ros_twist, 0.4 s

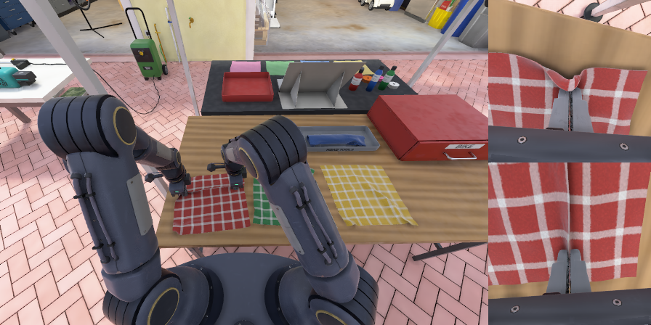R 451 36 17, 0 0 -100, 99 15 0, 2. L 420 250 18, 0 0 -100, 99 15 0, 2. Base. Head 0 52. Camera 49 1 692, 62 0 -78, 0 -100 0

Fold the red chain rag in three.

right_twist: {linear: {x: -0.018, y: -0.004, z: 0.073}, angular: {x: 0.00, y: 0.00, z: 0.00}}
right_gripper: {position: 0.000}
left_twist: {linear: {x: -0.019, y: -0.003, z: 0.074}, angular: {x: 0.00, y: 0.00, z: 0.00}}
left_gripper: {position: 0.000}
cmd_vel: {linear: {x: 0.000, y: 0.000}, angular: {z: 0.000}}
head: {pan: 0.00, tilt: 0.00}
